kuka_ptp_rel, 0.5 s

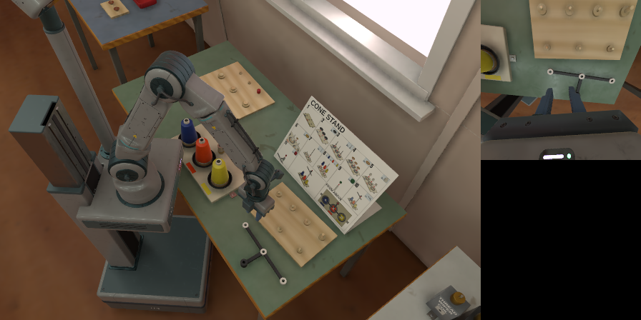R joints -8 23 -23 123 11 38 110, 454 -87 161, -3 -3 -100, 75 -66 -1, 31. Torso joints 495. Base. Camera 444 -636 1236, -4 58 -82, 100 6 0

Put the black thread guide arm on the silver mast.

PTP_REL {A1 15.13, A2 11.76, A3 3.74, A4 -3.89, A5 11.16, A6 -7.68, A7 -9.59}
